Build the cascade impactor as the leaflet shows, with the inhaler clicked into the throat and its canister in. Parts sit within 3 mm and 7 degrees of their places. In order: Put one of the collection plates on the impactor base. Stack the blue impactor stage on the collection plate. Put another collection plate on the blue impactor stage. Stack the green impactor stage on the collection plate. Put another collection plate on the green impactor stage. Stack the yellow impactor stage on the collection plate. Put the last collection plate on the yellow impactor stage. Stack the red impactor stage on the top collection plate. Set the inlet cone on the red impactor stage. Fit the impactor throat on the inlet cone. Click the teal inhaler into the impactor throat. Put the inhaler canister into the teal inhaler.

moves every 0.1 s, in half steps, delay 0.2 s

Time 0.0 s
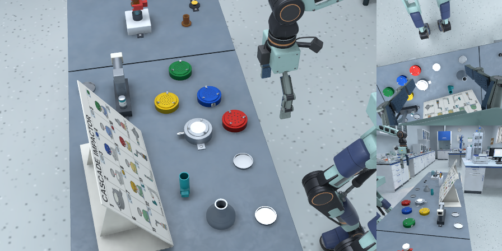C548 R541741496500600499524499403138e626652509

hold
B501499500
B504495499
B508490498
B512485497
B516481497
B520476496
B523472496
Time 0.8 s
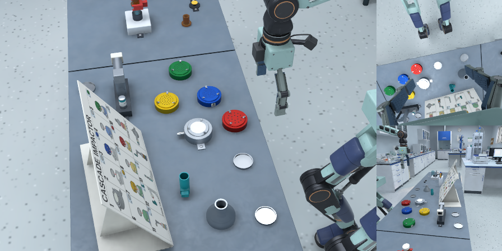C548 R537741500500600499523499403138e620652514

B525470495
B526468495
B528465494
B530463494
B530463494
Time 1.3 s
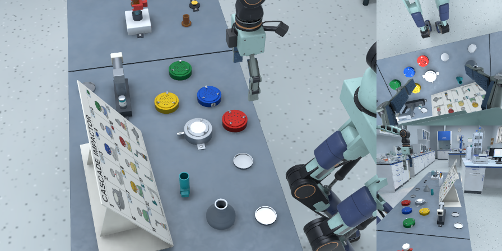C548 R520741514500600499521499402138e602652528

B530464494
B530464493
B529464494
B527466494
B525469495
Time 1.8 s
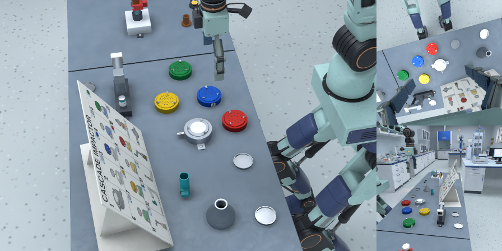C548 R501741532500600499519499402138e586652541

B523472495
B520476496
B517480497
B513484497
B509489498
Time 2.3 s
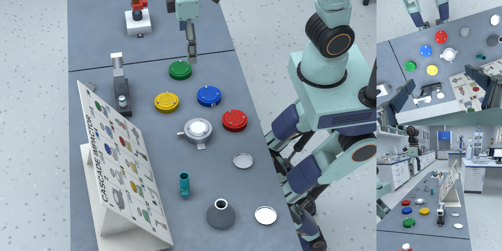C548 R484741547500600499517499401138e570652555

B505494499
hold
hold
R511508490500500500460
R521520475500500500460
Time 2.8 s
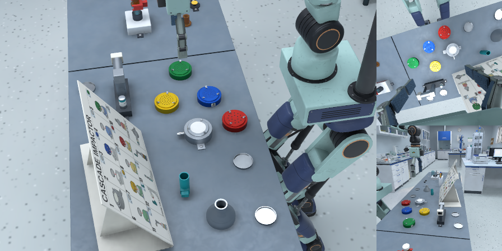C548 R479741552500600499517499401138e564652560

R538538455500500500460
R551550440500500500460
R560558429500500500470
R560558429
R562558430
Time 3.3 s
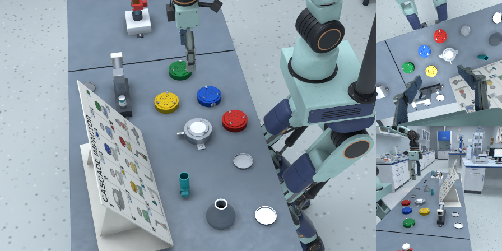C548 R487749543500600499516499401099e568652560

R560558429
R561558427
R561560427500502500500
R562560430
R561562431
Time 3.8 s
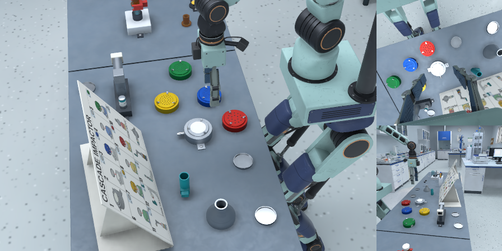C548 R503765524500600500516500401084e571652558

R556568436
R549578440
R541590450
R533596464
R519586479
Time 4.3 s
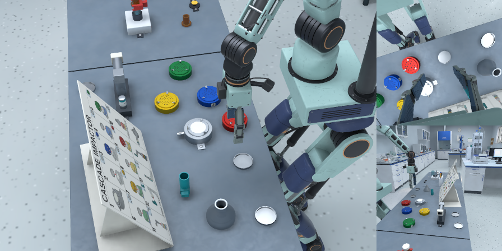C548 R518783505500600501515501401084e564653549

R508572491
R501546498
R500526500
R500510500
R500504500
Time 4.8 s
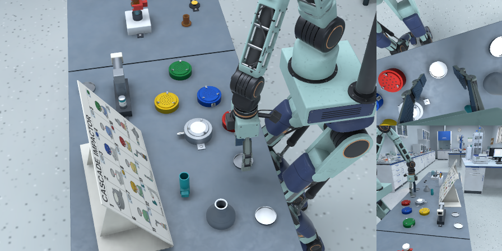C548 R523804500500600501515501401084e552660535

R500502500
R500502500
hold
hold
hold
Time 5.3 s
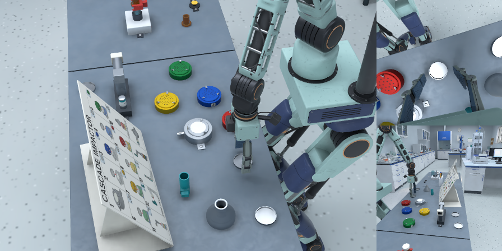C548 R523806500500600500515500401084e551661534

R499506502500500500490
R499514502
R501516503
R501514503
hold
R500502500
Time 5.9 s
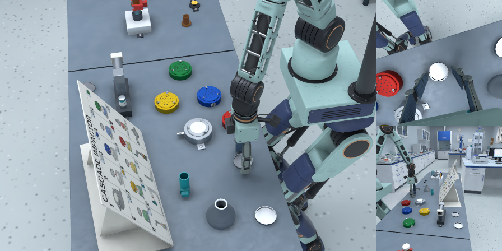C548 R523809500500600500515500401074e549662533

hold
hold
R500500500498500499460
R500500500498500499460
R500500500500500500460
R500500500500500500460
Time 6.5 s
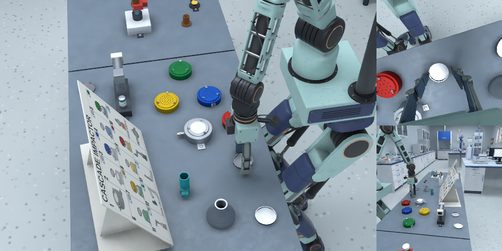C548 R523809501500600500515500401062e548662533

R500500500500500500490
R500500500500500500490
R500498500500500500490
R497486501
R492470507
R472454523
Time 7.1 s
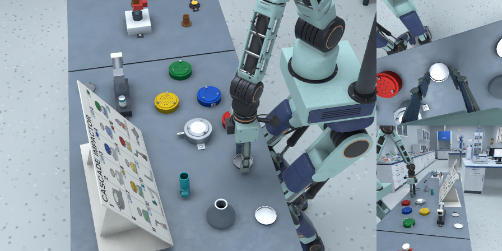C548 R523809500500600500515500401057e549662533

R448444541
R431446555
R425454561502500501500
R424462562502498501500
R422466561
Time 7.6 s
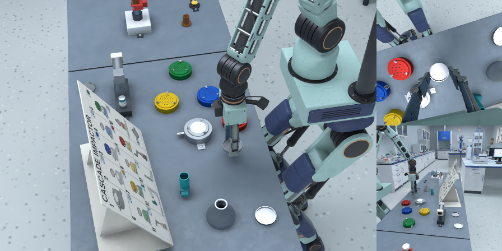C548 R513797508500600499515499401057e553657544

R419476564
R424490562
R451520541
R477542519
R493540505
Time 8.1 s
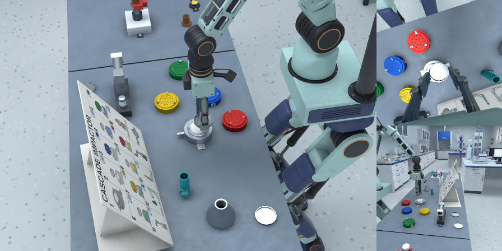C548 R493790526501600499516499401057e549657551

R500524500
R501510498
R500504500
R500502500
hold
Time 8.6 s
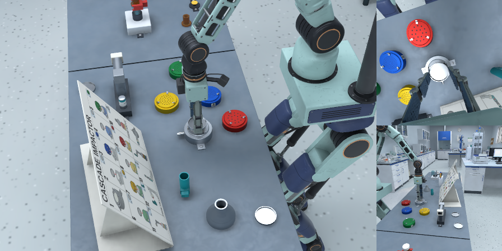C548 R490797528500600500516500401057e542660549

hold
R502508501
R505516503
R502518504
R501514503
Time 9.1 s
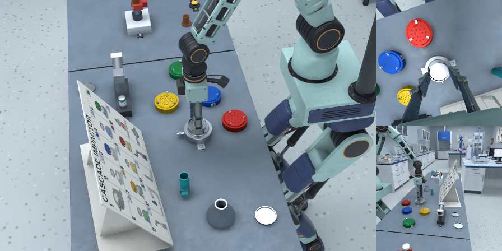C548 R490799528500600500516500401057e541661549

R502508501
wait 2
R502498501
R502488501
R500484500
R500486500
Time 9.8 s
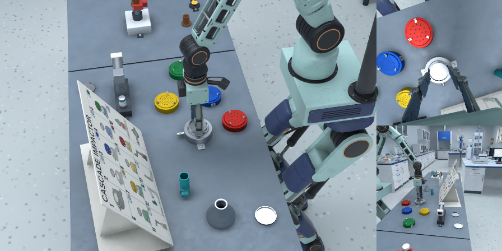C548 R490801529500600500516500401057e540661549

R498492499
hold
R500498500
hold
hold
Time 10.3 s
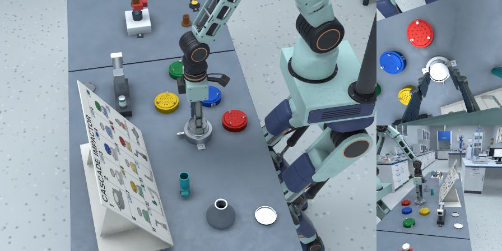C548 R490798529500600500516500401057e542660549

hold
R500508500
R500514500
R500518500
R500514500
R500508500
hold
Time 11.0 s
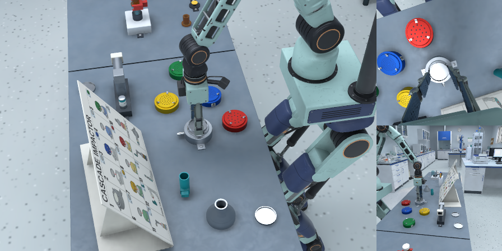C548 R490801529500600500516500401057e540661549

hold
R500504500500500500540
R500504500500500500540
R500504500500500500540
R503500499500500500538
hold
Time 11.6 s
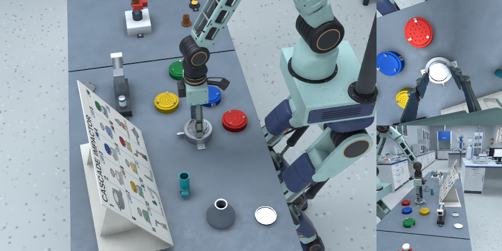C548 R490801529500600500516500401072e540662548

R500500500
hold
hold
hold
hold
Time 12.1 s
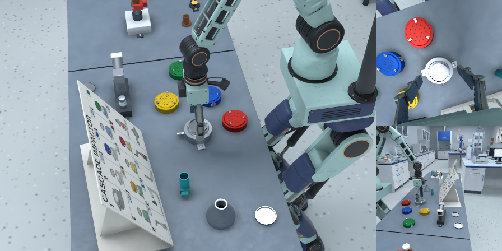C548 R490801529500600500516500401104e540662548

R501492503
R501478505
R506468525500510500500
R513466554500528500500
R515472574500542500500
R516482579500548500500
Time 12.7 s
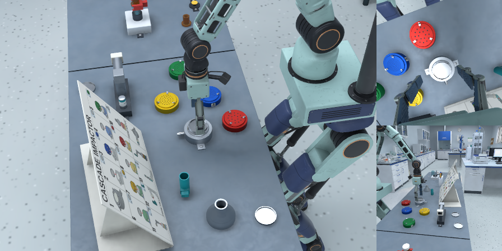C548 R491796532500600500510500401104e543660550

R517492577501552498500
R517496577503552499500
R518504580503550499500
R518512585501546498500
R516524572501536498500
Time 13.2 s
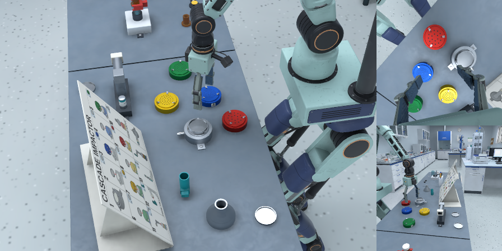C548 R496793554500600500464500407104e552656557

R512538547
R506538522502504501500
R500528507
R500514500
R500506500
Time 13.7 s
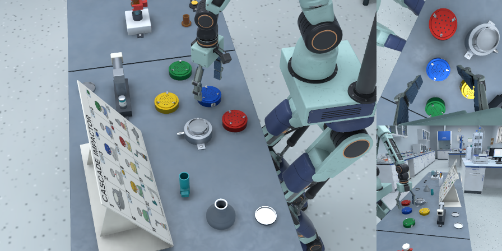C548 R499801567500600500445500417104e547657560

R500504500
hold
hold
hold
R503516502500500500492
R505530503
